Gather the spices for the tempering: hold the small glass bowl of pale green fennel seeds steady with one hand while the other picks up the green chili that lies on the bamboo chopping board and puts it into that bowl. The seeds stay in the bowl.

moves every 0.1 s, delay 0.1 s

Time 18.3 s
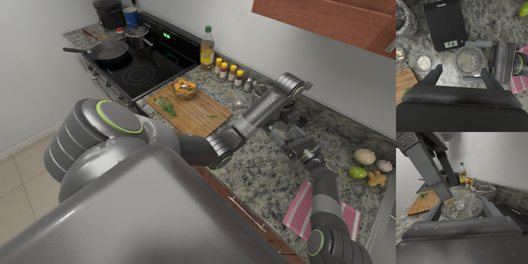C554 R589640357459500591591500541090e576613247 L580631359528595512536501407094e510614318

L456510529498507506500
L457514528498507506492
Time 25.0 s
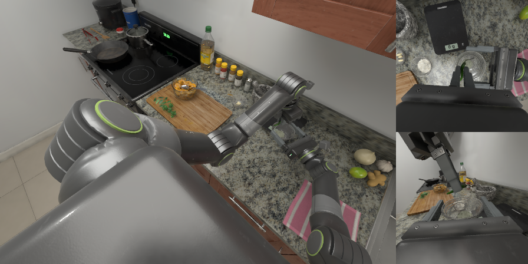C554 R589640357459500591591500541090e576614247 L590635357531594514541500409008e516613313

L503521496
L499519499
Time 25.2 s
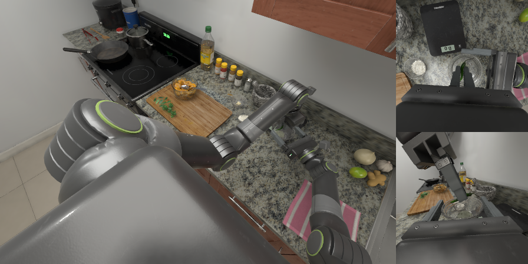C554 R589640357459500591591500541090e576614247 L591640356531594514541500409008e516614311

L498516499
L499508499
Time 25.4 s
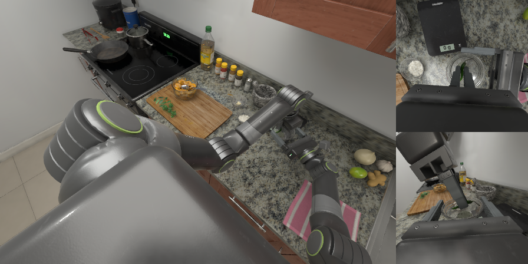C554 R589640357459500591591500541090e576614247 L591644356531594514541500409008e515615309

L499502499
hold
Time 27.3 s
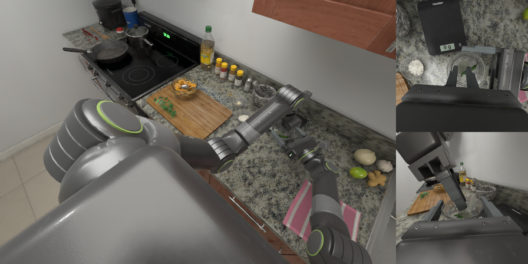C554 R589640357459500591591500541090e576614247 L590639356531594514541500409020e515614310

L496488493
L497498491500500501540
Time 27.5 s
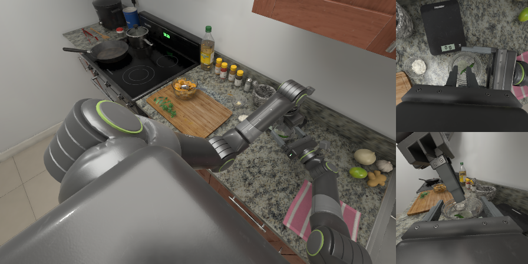C554 R589640357459500591591500541090e576614247 L590635355532594514541500409020e516614310

L498502493500500501540
L499500497500500500540
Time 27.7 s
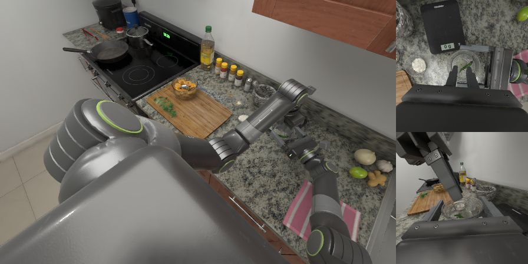C554 R589640357459500591591500541090e576614247 L589636353531594514541500409035e516615309

L500499498500500500540
L499499499500500500540
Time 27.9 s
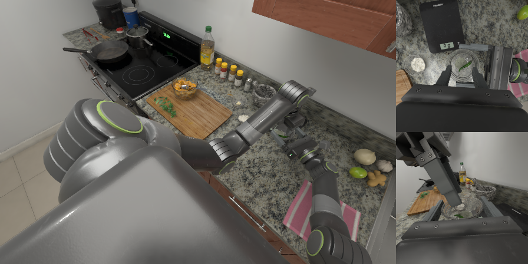C554 R589640357459500591591500541090e576614247 L589636353531594514541500409063e516614309

L499499499500500500533
hold
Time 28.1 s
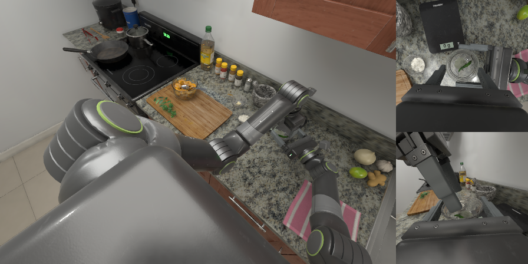C554 R589640357459500591591500541090e576614247 L589636353531594514541500409092e516615309

hold
hold
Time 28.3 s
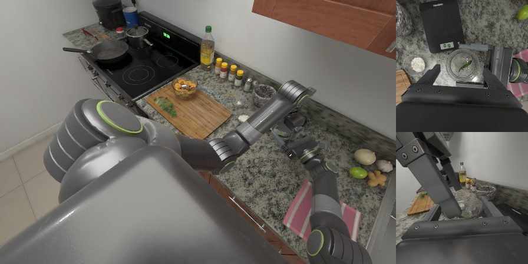C554 R589640357459500591591500541090e576614247 L589636353531594514541500409104e516614309

hold
hold
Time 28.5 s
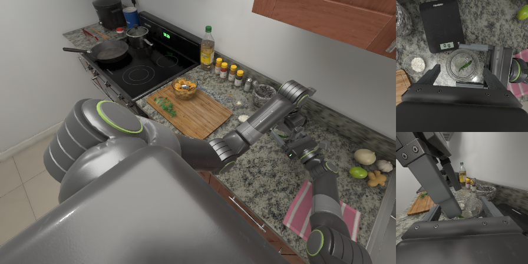C554 R589640357459500591591500541090e576614247 L589636353531594514541500409104e516614309

hold
L500499498
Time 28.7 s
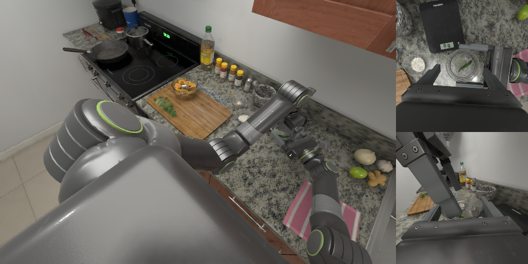C554 R589640357459500591591500541090e576614247 L589636353531594514541500409104e516614309

hold
hold
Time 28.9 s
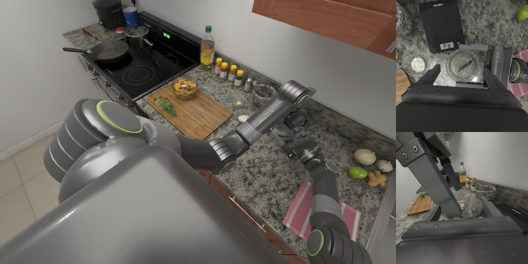C554 R589640357459500591591500541090e576614247 L589636353531594514541500409104e516614309

hold
hold
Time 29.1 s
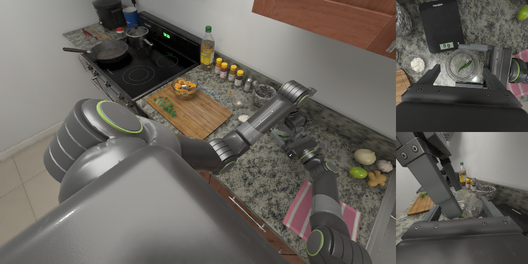C554 R589640357459500591591500541090e576614247 L589636353531594514541500409104e516614309

hold
L503509500501500499500
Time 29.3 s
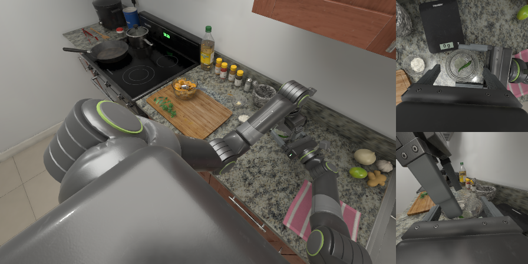C554 R589640357459500591591500541090e576614247 L589636353531594514541500409104e516614309

L506517501
L506518500
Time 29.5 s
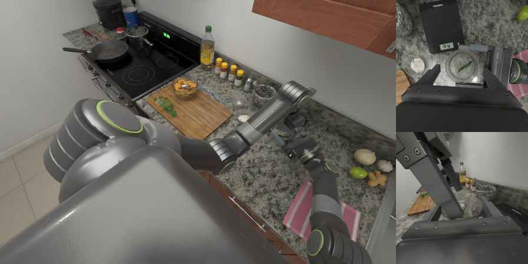C554 R589640357459500591591500541090e576614247 L590639353531594514541500409104e516615308

L504515501
L502508500
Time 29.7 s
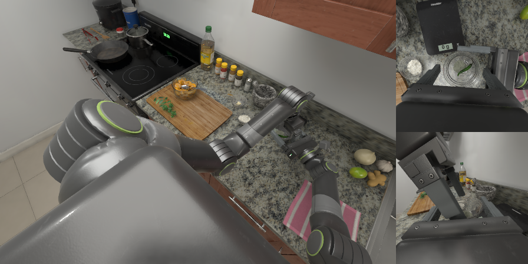C554 R589640357459500591591500541090e576614247 L592643353531594514541500409104e516615308

hold
L499499499
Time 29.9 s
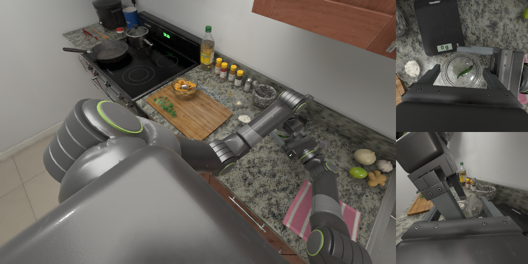C554 R589640357459500591591500541090e576614247 L592644354531594514541500409104e516615308

L499499499500500500492
hold
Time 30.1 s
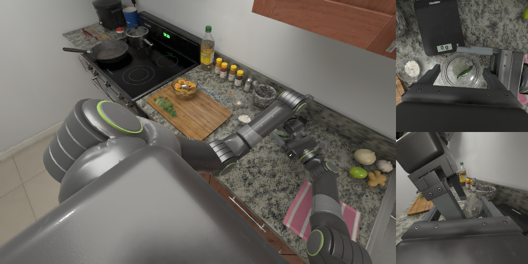C554 R589640357459500591591500541090e576614247 L592644354531594514541500409104e516615308

L499499499
hold
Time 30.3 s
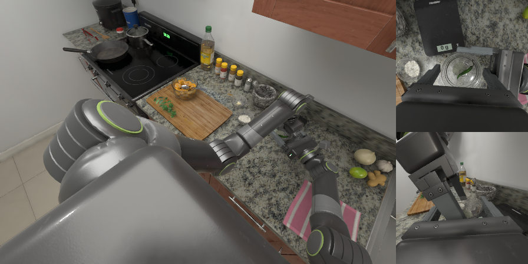C554 R589640357459500591591500541090e576614247 L592644354531594514541500409104e516615308

hold
hold
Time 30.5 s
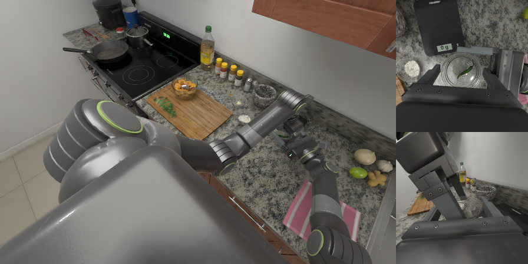C554 R589640357459500591591500541090e576614247 L592644354531594514541500409100e516615308

L499499499500500500492
hold
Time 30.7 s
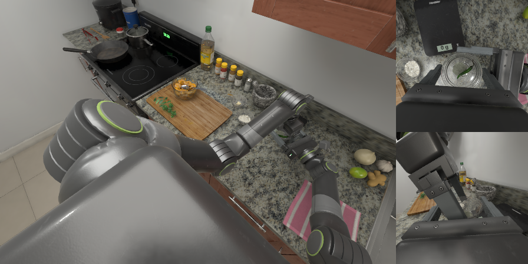C554 R589640357459500591591500541090e576614247 L592644354531594514541500409091e516615308

L499499499500501500492
hold
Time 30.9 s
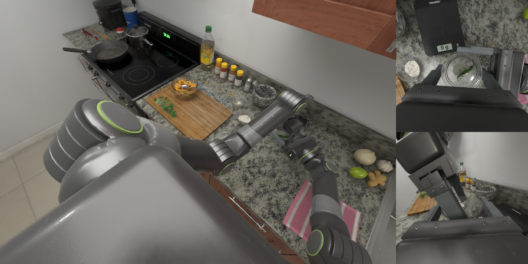C554 R589640357459500591591500541090e576614247 L592644354531594514541500409090e516615308

L499499498
hold
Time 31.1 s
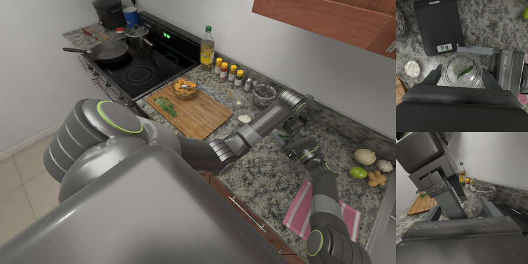C554 R589640357459500591591500541090e576614247 L592644354531594514541500409090e516615308

hold
L499499498500500500500
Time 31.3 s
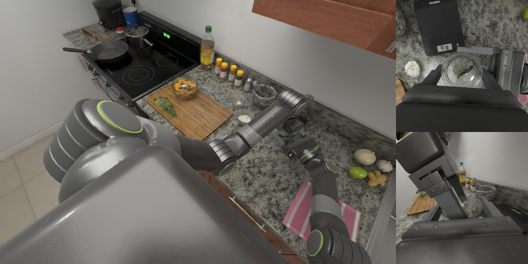C554 R589640357459500591591500541090e576614247 L592644354531594514541500409090e516615308

hold
R499498498500500500520
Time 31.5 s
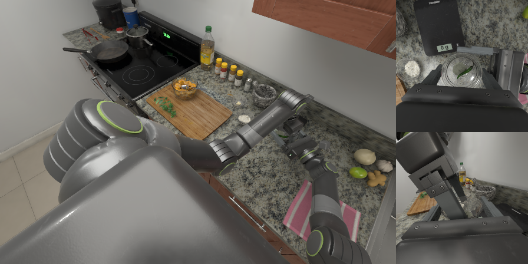C554 R589640357459500591591500541090e576614247 L592644354531594514541500409090e516615308

hold
hold
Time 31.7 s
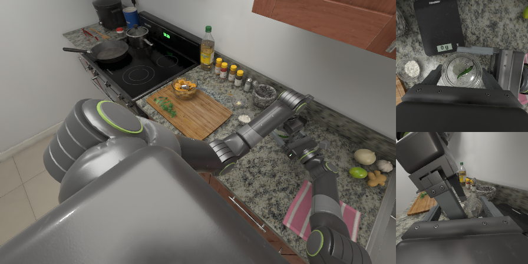C554 R589640356459500591591500541090e576614247 L592644354531594514541500409090e516615308

hold
R498498498
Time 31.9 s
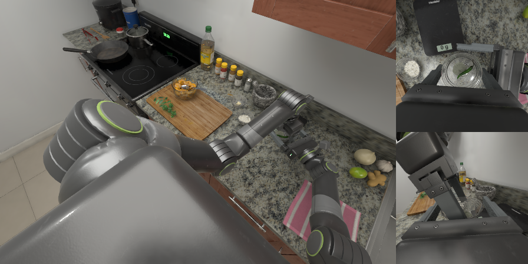C554 R589640357459500591591500541110e576614247 L592644354531594514541500409090e516615308

hold
R498498497 L499498500
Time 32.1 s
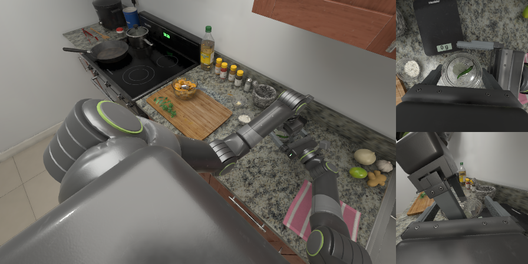C554 R589640357459500591591500541110e576614247 L592644354531594514541500409090e516615308

R502498490 L494498509
R506498482 L486499520
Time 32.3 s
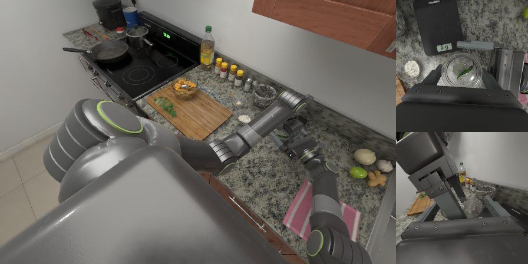C554 R589640356459500591591500541110e576615245 L592644354531594514541500409090e515615309

R509498475 L476500526500498500500
R510498470 L466502527500495500500
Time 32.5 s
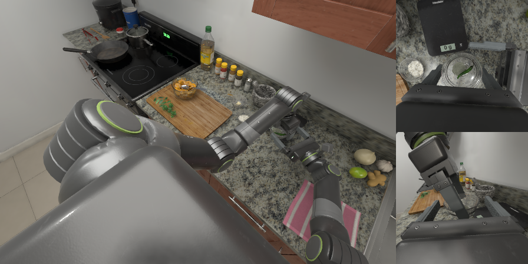C554 R591640352459500591591501541110e575618241 L588644360531594514542500409090e511615314

R510498471 L458503526500493500500
R509498476 L454503524501492500500
